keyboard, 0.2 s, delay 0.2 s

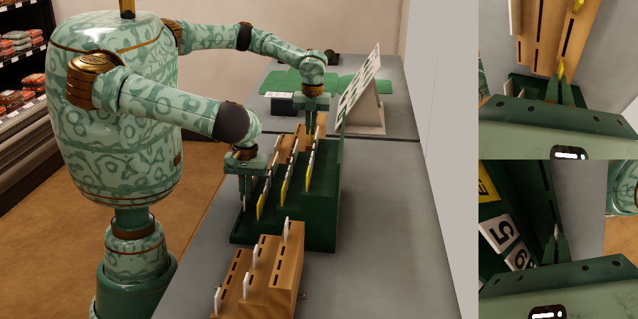R 7 720 1419, 0 100 0, -98 0 20, 4. L 216 629 1694, -1 100 0, 98 1 -20, 4. Base. Camera 778, -1 39 92, 100 1 0

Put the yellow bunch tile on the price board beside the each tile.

R> d1 r2 z15 L> r7 x4
